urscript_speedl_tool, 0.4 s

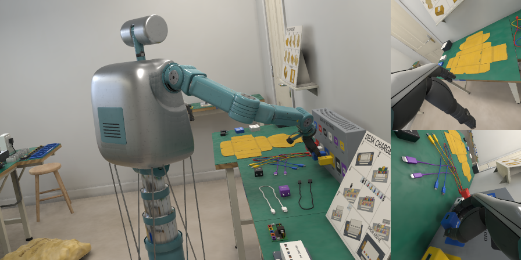R 427 544 1828, 43 90 -1, 1 0 100, 29, tips 16 24 124, 26 68 125, 6 68 125. L -119 409 2297, 0 100 0, -71 0 -70, 96, tips 15 12 123, 21 -106 124, 4 -106 125. Base. Camera 1424, -3 20 98, 99 15 0

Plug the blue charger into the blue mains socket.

speedl(in_tool([-0.021, -0.002, 0.005, 0.00, 0.01, 0.01]), a=5) # right
rq_move(217) # right
set_thumb([0.000, 0.000, 0.000]) # right
set_index([0.000, 0.000, 0.000]) # right
set_middle([0.000, 0.000, 0.000]) # right
speedl(in_tool([0.000, 0.000, 0.000, 0.00, 0.00, 0.00]), a=5) # left
rq_move(0) # left
set_thumb([0.000, 0.000, 0.000]) # left
set_index([0.000, 0.000, 0.000]) # left
set_middle([0.000, 0.000, 0.000]) # left
set_base([0.000, 0.000, 0.000])
